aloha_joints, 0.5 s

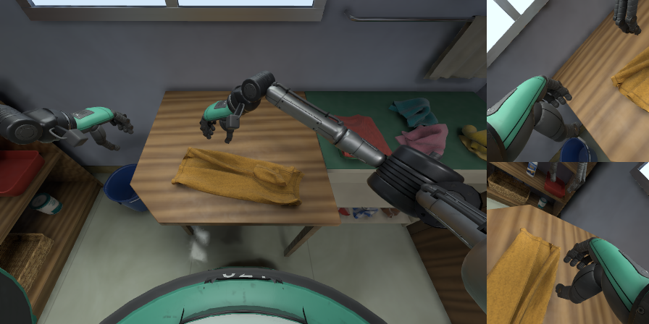R joints 56 17 -60 83 63 -62 -18, 502 78 919, 1 4 -100, 36 93 4, 44, tips 15 18 124, 21 76 126, 4 77 125, -13 78 122, -27 79 109. L joints 5 88 -21 112 73 -26 10, 476 350 943, 16 -6 -98, -93 33 -18, 44, tips 15 -17 124, 21 -76 125, 4 -77 126, -13 -77 122, -27 -79 110. Torso joints 316. Base. Head 0 52. Camera 100 0 1361, 57 0 -82, 0 -100 0
[0.094, 1.532, -0.373, 1.963, 1.270, -0.459, 0.176, 0.46, 0.015, -0.017, 0.124, 0.021, -0.076, 0.125, 0.004, -0.077, 0.126, -0.013, -0.077, 0.122, -0.027, -0.079, 0.110, 0.973, 0.292, -1.055, 1.446, 1.106, -1.080, -0.306, 0.46, 0.015, 0.018, 0.124, 0.021, 0.076, 0.126, 0.004, 0.077, 0.125, -0.013, 0.078, 0.122, -0.027, 0.079, 0.109, 0.316, 0.000, 0.000, 0.000, 0.002, 0.902]

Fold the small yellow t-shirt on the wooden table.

[0.094, 1.534, -0.373, 1.964, 1.272, -0.458, 0.176, 0.46, 0.015, -0.018, 0.124, 0.021, -0.076, 0.125, 0.004, -0.077, 0.126, -0.013, -0.077, 0.122, -0.027, -0.079, 0.110, 0.975, 0.087, -1.139, 1.261, 1.069, -1.020, -0.369, 0.46, 0.015, 0.017, 0.124, 0.021, 0.076, 0.126, 0.004, 0.078, 0.125, -0.013, 0.078, 0.122, -0.027, 0.079, 0.109, 0.315, 0.000, 0.000, 0.000, 0.005, 0.901]
